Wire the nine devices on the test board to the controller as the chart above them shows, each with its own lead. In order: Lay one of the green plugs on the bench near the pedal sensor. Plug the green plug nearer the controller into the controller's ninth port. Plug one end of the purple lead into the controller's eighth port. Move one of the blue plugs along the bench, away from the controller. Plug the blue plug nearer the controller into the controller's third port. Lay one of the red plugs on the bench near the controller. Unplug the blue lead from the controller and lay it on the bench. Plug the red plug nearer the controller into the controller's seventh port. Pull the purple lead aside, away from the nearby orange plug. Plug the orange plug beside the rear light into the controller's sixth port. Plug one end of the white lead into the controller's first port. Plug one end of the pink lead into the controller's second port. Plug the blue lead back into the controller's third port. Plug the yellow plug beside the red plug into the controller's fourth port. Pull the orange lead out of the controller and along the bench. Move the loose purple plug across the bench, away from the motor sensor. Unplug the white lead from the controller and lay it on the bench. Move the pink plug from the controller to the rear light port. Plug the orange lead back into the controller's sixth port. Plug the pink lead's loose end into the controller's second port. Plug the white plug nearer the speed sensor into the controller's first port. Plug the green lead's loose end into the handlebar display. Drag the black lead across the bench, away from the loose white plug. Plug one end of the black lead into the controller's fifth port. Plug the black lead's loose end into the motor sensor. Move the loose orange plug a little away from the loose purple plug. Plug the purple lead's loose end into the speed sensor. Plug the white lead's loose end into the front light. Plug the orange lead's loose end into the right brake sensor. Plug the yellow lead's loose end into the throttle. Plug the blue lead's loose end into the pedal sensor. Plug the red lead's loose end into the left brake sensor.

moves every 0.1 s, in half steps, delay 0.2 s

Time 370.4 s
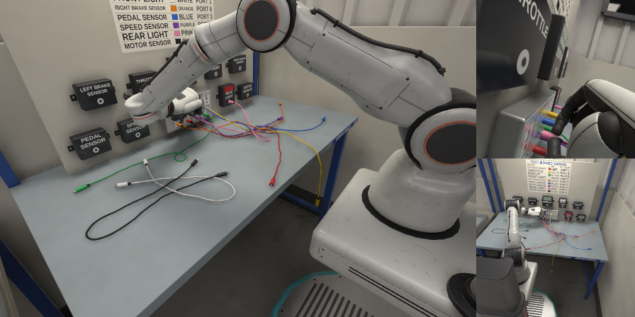C531 R448583475499576565558447562000t526552654i527578657m509564589r486561579l469559572e517503374

Rt501510495i501491495
R499498502t502512494i502489494
Rt502514493i502487493
Rt502516492i503485492
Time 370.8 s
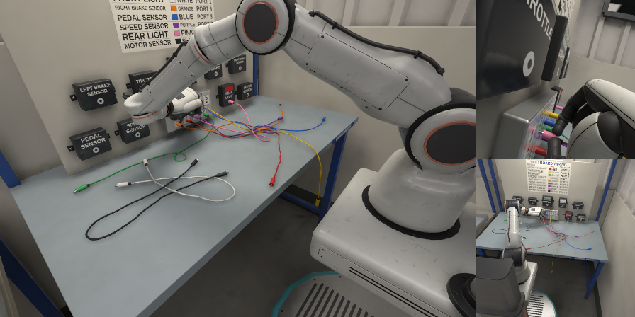C531 R448583475499576565558447562000t525552654i526578657m509564589r486561579l469559572e517504374

Rt502518491i503484491
hold
R500496503t502514493i503487493
Rt502512494i502489494
R499494502t502510495i502490495
